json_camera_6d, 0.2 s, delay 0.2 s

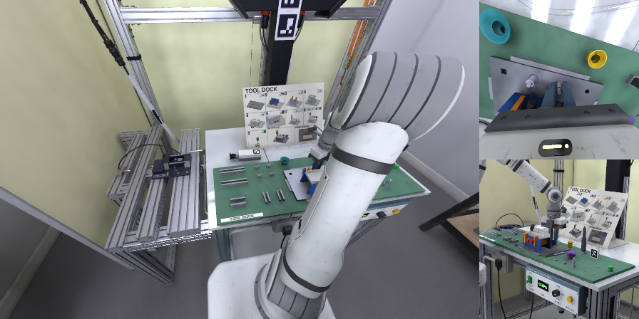R 331 37 711, 0 72 69, 87 -34 36, 13. Camera 562, 0 -72 -69
{"arm": {"position": [0.331, 0.037, 0.711], "rotation": [-0.495, -0.602, 0.626, 0.869, -0.343, 0.357], "gripper": 0.013}}

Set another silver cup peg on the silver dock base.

{"arm": {"position": [0.331, 0.037, 0.711], "rotation": [-0.495, -0.602, 0.626, 0.869, -0.343, 0.357], "gripper": 0.028}}
